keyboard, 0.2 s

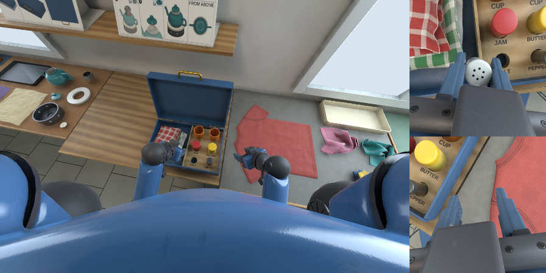R 172 651 243, -28 81 51, 88 0 47, 50. L -119 648 261, 20 89 42, 90 0 -44, 35. Base. Head 0 63. Camera 783, 0 89 45, 100 0 0

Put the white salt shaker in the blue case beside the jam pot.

L> d30 f5 s7 e2 x4
